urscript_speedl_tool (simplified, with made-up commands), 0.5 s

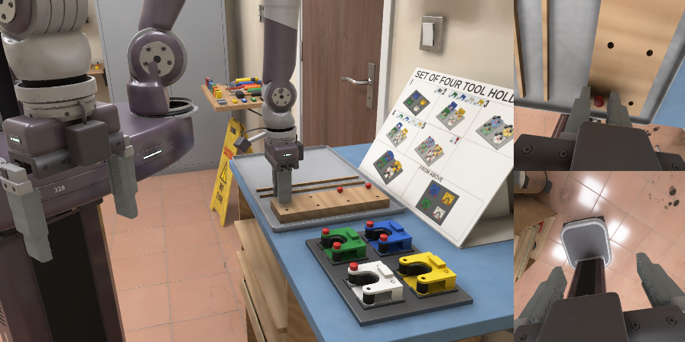R -190 214 409, 0 100 0, -59 0 -81, 94. L 39 402 875, 1 100 0, 23 0 -97, 24. Base. Camera 444, -2 37 93, 100 4 0

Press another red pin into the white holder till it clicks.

right: speedl(in_tool([0.000, 0.000, 0.000, 0.00, 0.00, 0.00]), a=5)
right: rq_move(0)
left: speedl(in_tool([0.001, 0.001, -0.002, 0.00, 0.00, 0.00]), a=5)
left: rq_move(254)
set_base([0.000, 0.000, 0.000])
